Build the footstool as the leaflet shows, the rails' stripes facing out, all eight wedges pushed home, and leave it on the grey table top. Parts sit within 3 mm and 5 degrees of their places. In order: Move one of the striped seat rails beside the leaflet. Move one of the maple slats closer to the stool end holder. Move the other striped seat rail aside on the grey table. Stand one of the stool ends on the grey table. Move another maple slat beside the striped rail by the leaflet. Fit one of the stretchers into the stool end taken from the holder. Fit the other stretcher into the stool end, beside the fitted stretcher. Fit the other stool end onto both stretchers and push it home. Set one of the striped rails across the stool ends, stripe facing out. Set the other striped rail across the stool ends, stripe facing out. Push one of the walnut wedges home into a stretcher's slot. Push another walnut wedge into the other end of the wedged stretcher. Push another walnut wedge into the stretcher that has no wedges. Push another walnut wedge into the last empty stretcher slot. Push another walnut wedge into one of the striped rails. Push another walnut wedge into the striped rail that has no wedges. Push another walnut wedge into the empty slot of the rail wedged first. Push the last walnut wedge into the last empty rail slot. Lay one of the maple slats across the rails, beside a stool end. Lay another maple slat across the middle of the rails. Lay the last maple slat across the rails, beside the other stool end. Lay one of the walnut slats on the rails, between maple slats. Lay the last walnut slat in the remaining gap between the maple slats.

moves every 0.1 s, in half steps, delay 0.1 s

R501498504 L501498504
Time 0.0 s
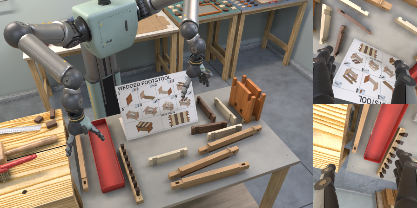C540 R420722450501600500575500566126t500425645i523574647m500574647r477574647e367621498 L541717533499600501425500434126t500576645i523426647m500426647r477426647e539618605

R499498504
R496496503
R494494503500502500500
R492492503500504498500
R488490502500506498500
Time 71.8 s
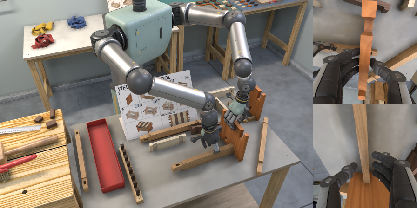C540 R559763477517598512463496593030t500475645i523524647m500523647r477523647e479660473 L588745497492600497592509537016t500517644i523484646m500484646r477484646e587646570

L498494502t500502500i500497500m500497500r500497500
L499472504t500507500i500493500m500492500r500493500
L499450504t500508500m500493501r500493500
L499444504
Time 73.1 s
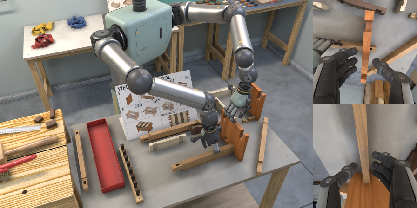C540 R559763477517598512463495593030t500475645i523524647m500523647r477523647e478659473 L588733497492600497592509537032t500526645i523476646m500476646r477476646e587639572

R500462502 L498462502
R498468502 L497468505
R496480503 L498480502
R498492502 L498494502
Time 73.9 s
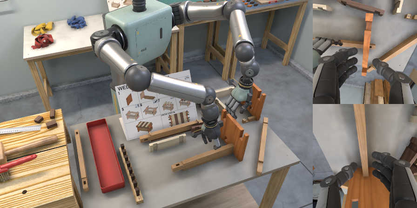C540 R559755477517598512463495593030t500475645i523524647m500523647r477523647e477655472 L588726497492600497592509538032t500526645i523476646m500476646r477476646e585634573

B493519478
B488532463
B485544450
B482552441
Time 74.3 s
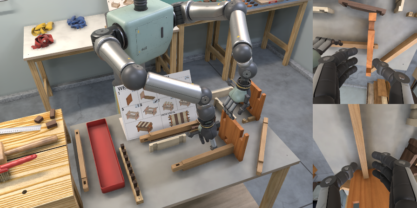C540 R555756477518598511469495595030t500475645i523524647m500523647r477523647e473655479 L584726496492600497594509532032t500526645i523476646m500476646r477476646e588634573

B481556437
B481556436
B482554438
B483549443
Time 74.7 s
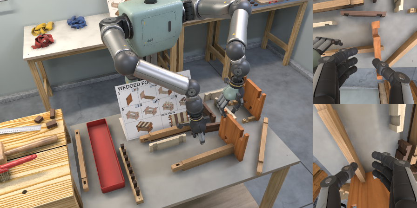C540 R543755487520598506489496599030t500475645i523524647m500523647r477523647e462655507 L576725499491600499599509511032t500526645i523476646m500476646r477476646e594635571

B486540453
Lm500499500 B490527468
B495514483
hold
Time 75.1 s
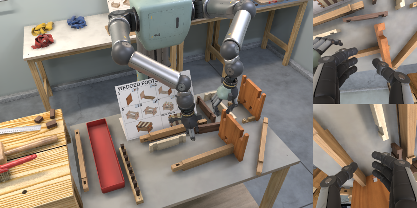C540 R537755492520598504501496600030t500475645i523524647m500523647r477523647e459656519 L571725500491600500600509499032t500526645i523476646m500476646r477476646e597635570

hold
hold
R499496504
hold
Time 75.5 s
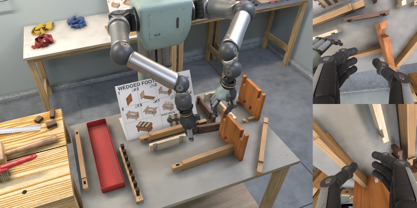C540 R535756491521598504502495600030t500475645i523524647m500523647r477523647e459656519 L569726499491600500600509499032t500526645i523476646m500476646r477476646e597635570

hold
hold
hold
hold
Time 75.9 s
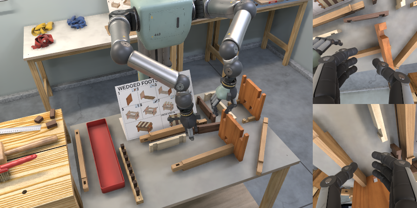C540 R536755492521598504502496600030t500475645i523524647m500523647r477523647e459655519 L570725500491600500600509499033t500526645i523476646m500476646r477476646e597634570

R494498501
R469492499500504502500t500497500i500503500m500503500r500503500
R443486495501510504500t500494500i500505500m500506500r500506500
R416482491499516506500r500505500
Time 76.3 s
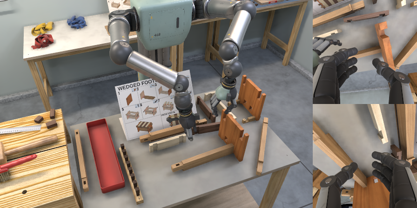C540 R533755491520598504503495600031t500475645i523524647m500524647r477524647e456655519 L570726499491600500600509499033t500526645i523476646m500476646r477476646e597634570

R397482488499520508500
R386480486500524510500
R384480484500528512500e430482507
R384480484500532512500e435482510
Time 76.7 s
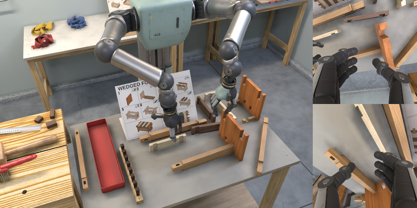C540 R509751488514599500521497598042t500469645i523528647m500529647r477529647e436651520 L570725499491600500600509499033t500526645i523476646m500476646r477476646e597634570

R386478486498532512500e437482514
R382478486496534515500
R386478486496536515500
R386480486494538515500
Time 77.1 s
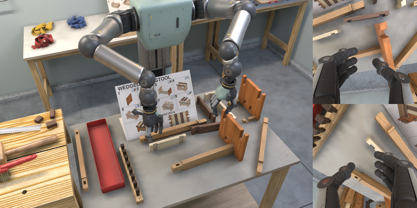C540 R486747485506600497542500591042t500469645i523528647m500529647r477529647e424648523 L570726500491600500600509499033t500526645i523476646m500476646r477476646e597635570

R387480487494536513500
R382478486492538513500e445490525
R384480486492538513500e453490524
R388480485492536511500e457496523
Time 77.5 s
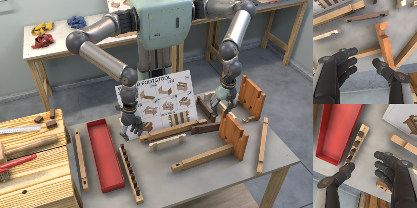C540 R457742481493599492568510573042t500469645i523528647m500529647r477529647e407645530 L570725499491600500600509499033t500526645i523476646m500476646r477476646e597634570

R386482484490534512500e457498525
R386482486490532512500
R384482486489532510500
R382486486489530510500
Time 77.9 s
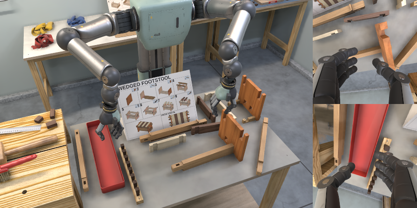C540 R435739478484598489581519555042t500469645i523528647m500529647r477529647e399645536 L570726499491600500600509499033t500526645i523476646m500476646r477476646e597635570

R386488486489526508500
R395494488489522508500
R411502490493518505500
R438516494495512505500e491506507
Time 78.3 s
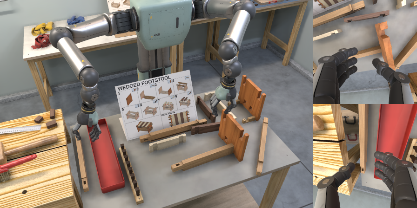C540 R408738474476596485590528534042t500469645i523528647m500529647r477529647e388649544 L570725499491600500600509499033t500526645i523476646m500476646r477476646e597634570

R463526498496506503500
R484518501496504503500
hold
R503498504
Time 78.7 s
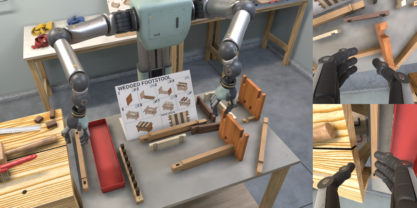C540 R400742473473595484591530529042t500469645i523528647m500529647r477529647e387650545 L570726499491600500600509499033t500526645i523476646m500476646r477476646e597635570

hold
hold
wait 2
R505496503
hold
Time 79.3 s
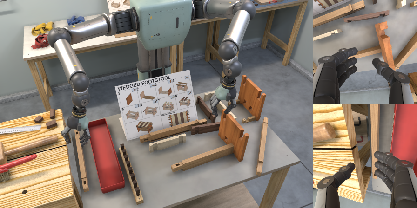C540 R400742473473595484591530529042t500469645i523528647m500529647r477529647e387650545 L570725499491600500600509499033t500526645i523476646m500476646r477476646e597635570

hold
hold
R500520502
R502544502500500498500
